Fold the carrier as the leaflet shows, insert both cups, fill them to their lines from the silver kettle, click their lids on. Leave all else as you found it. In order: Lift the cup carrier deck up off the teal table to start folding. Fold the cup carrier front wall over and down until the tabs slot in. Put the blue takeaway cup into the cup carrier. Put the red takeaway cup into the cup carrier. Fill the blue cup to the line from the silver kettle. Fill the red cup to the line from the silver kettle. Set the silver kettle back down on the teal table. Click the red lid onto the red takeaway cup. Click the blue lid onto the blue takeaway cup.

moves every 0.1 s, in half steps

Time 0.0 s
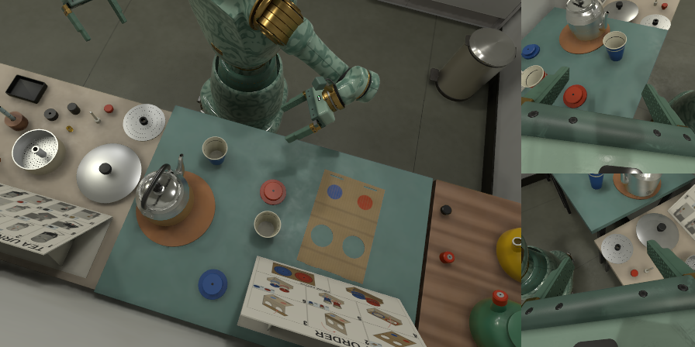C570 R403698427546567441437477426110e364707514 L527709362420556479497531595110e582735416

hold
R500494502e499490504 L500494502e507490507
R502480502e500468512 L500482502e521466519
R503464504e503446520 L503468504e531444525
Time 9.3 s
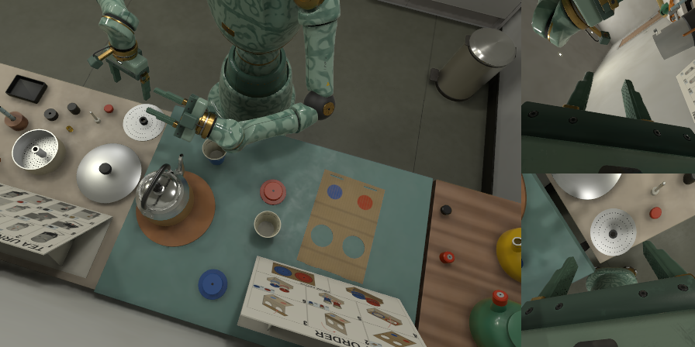C570 R419721394487597480416500554099e404692470 L442689368410470531457559432044e556716382

B493536507
B492540508
B492543509
B492545509
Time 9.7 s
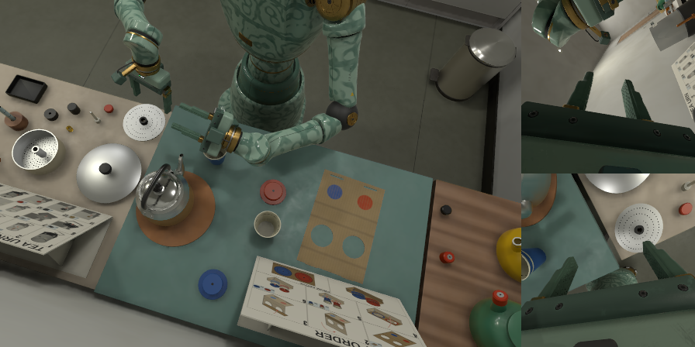C570 R436721383488597479414500552099e418692458 L459689357409470529458559431044e573716374

B491548509
B490550510
B490552511
B490554511
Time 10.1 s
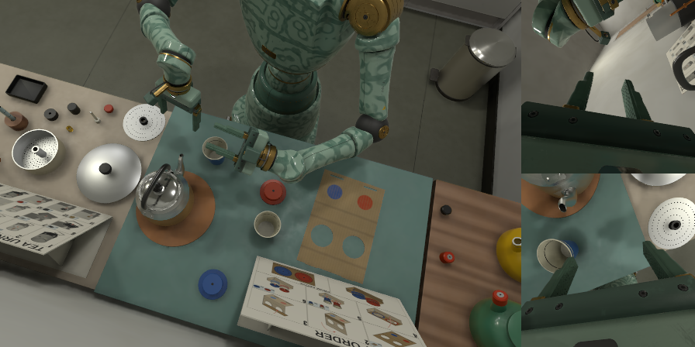C570 R457721369488597479413500549099e437692443 L481689344408470526460559430044e595716364

B490555511
B489556511
B489557511
B489558511
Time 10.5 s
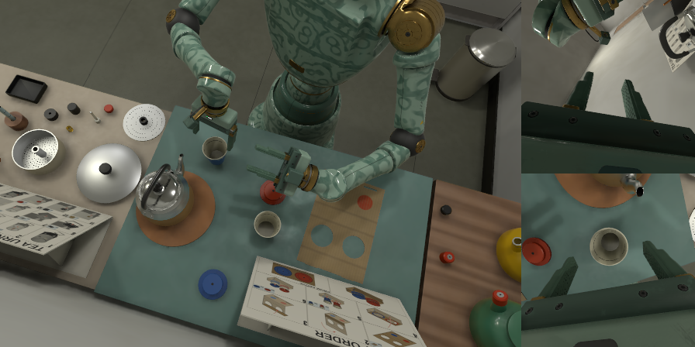C570 R481721353489597479411500546099e459692427 L507689329408470523463559429044e619716353

B489557512
B489557512
B489556512
B490555511
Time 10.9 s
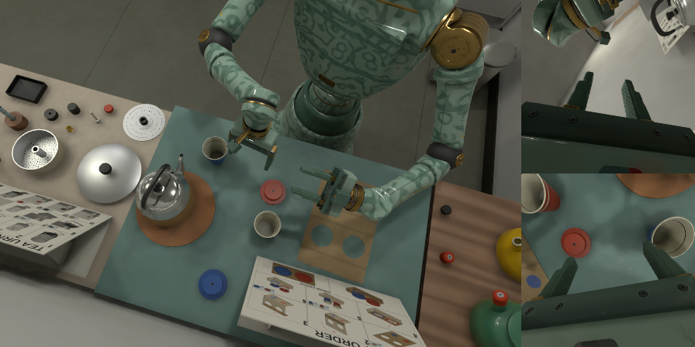C570 R507721339490597478410500543099e482692412 L533689315407470520465559427044e645716343

B490554511
B490553510
B490550510
B491548510
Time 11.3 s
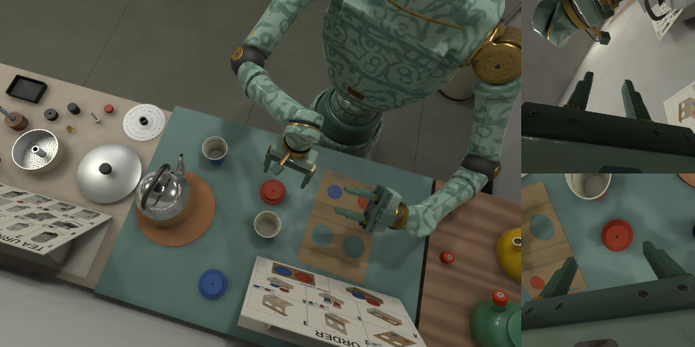C570 R531721326490597478408500540099e504692398 L558689304406470517468559426044e668716335

B491545509
B492543508
B493540508
B493536507
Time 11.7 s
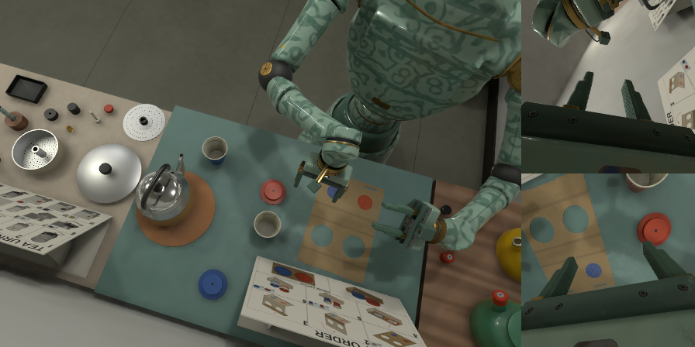C570 R549721317491597478408500538099e522692388 L576689295406470515469559426044e688716329

B494533507
B495529506
B495525505
B496521504
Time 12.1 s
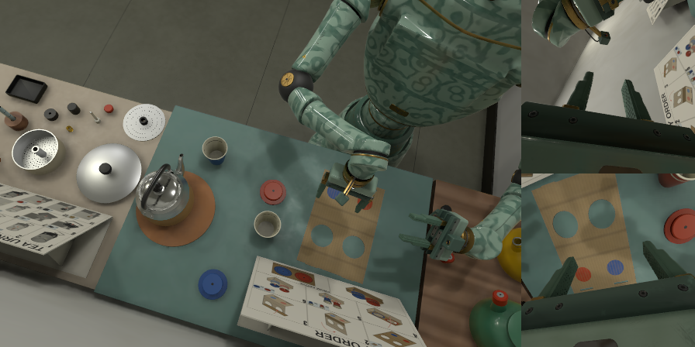C570 R565721310491597478407500536099e535692381 L593689288406470513471559425044e702716325

B497517503
B498513503
B498509502
hold
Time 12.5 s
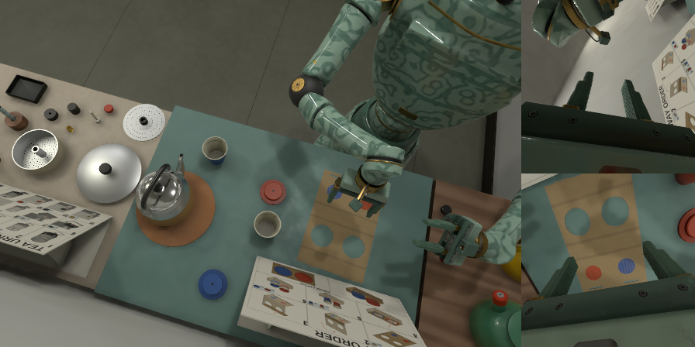C570 R571721307491597478406500535099e541692378 L599689286405470512471559425044e708716323

hold
hold
hold
hold
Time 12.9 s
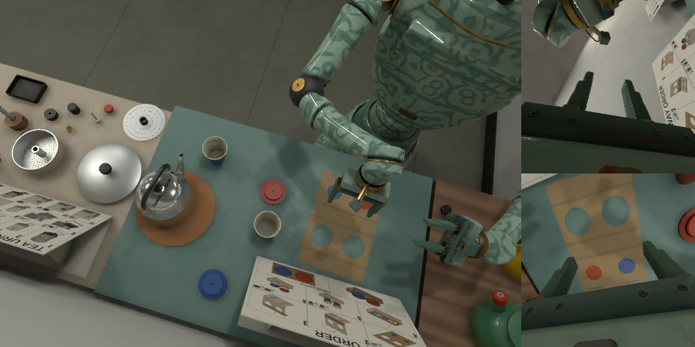C570 R571721307492597477406500535099e541692378 L599689286405470512472559425044e708716323

hold
hold
R499510494502500500497
R500522486506500499500
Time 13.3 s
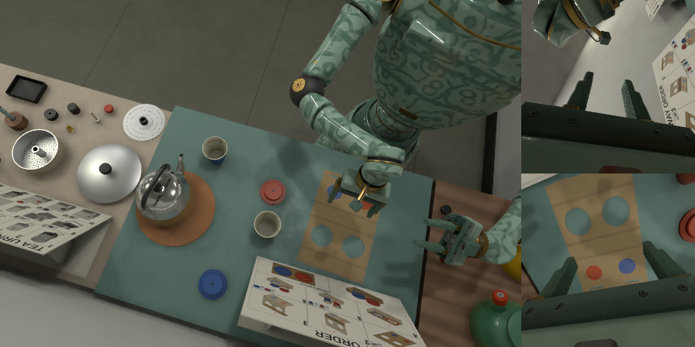C570 R571722306492597478406500535099e541692377 L599689286405470512472559425044e708716323

R499542472510498496500
R500558462513498494497
R499568456515500493500
R498570454515500493497
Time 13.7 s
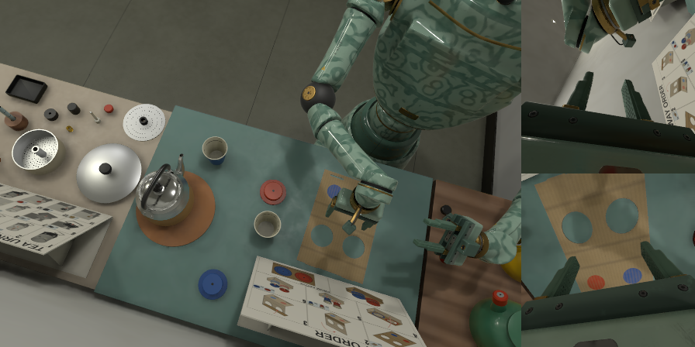C570 R571733299496599488406500535093e550693372 L599689286405470512472559425044e708716323

R498570454515498495500
R499568458513498496497
R499560468510498496500
R499550480506500497497
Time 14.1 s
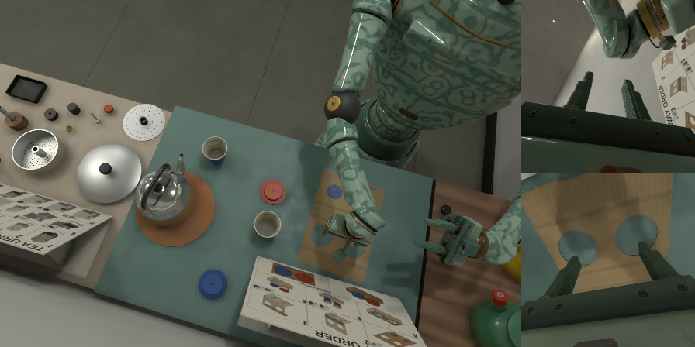C570 R571747291500600499406500534087e564687363 L599689286405470512472559425044e708716323

R498536490502500500500
R499526496498500500497
R498516498
R500510500498500500497
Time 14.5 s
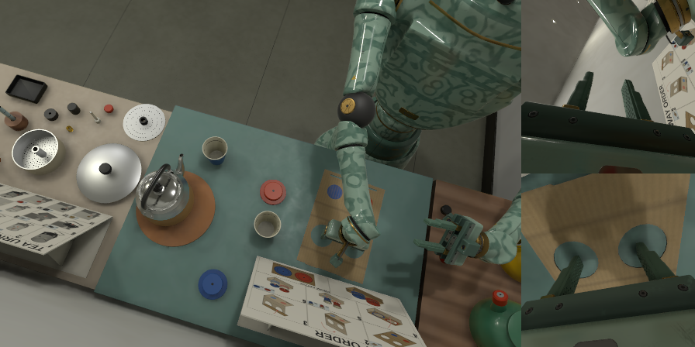C570 R570754289500600500406500534081e570684360 L600689286405470512471559425044e708716323

hold
R500508500500500500497
hold
R500508500500500500497
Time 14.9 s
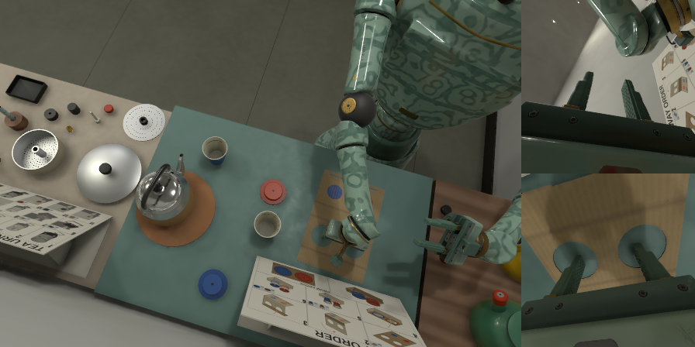C570 R570754289500600500406500534075e570684360 L599689286405470512471559425044e708716323

hold
R500508500500500500497
hold
R500508500500500500497
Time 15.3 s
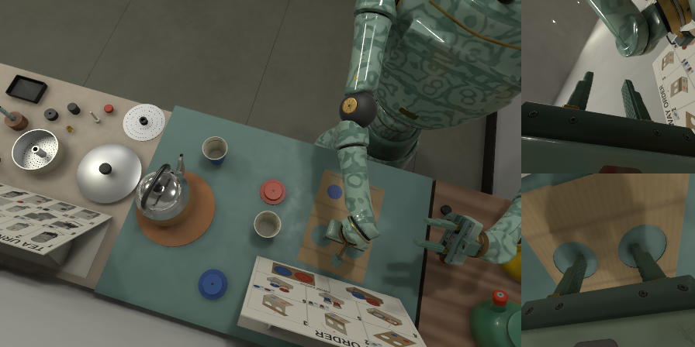C570 R570754289500600500406500534069e570684359 L599689286405470512471559425044e708716323

hold
R500508502500500500497
hold
R500508502500500500497
